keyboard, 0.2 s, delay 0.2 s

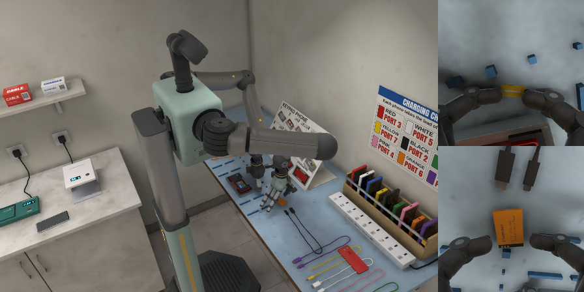R 169 1185 1172, -1 100 0, -79 -1 -61, 38, tips 0 -29 129, 23 103 129, 0 27 131, -23 100 131. L 73 1216 1301, 1 100 2, 5 2 -100, 19, tips 0 20 129, 23 -99 132, 0 -16 131, -23 -103 129. Base. Camera 2066, -6 59 81, 99 10 0

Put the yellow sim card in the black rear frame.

L> r3 x15 thumb 0 -1 0 index 0 4 3 ring 0 3 2
